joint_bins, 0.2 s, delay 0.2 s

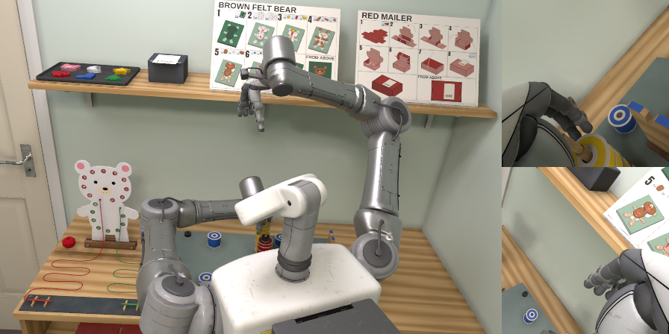R joints 123 59 -62 108 99 -102 78, 533 -92 632, 0 0 -100, 100 0 0, 104, tips 9 -10 133, 25 112 135, 7 113 135, -11 113 131. L joints 85 13 -81 83 54 -56 57, 655 -228 160, -1 -3 -100, -75 66 -1, 63, tips 12 -11 134, 26 -90 136, 7 -90 135, -11 -44 65. Torso joints 703. Base. Camera -502 352 1058, 81 -36 -46, -37 -93 7

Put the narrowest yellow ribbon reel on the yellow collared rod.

128 128 128 128 128 128 128 255 128 128 128 128 128 128 128 128 128 128 128 128 132 134 133 136 133 122 127 157 128 128 128 128 128 128 128 128 128 128 128 128 128 128 128 128
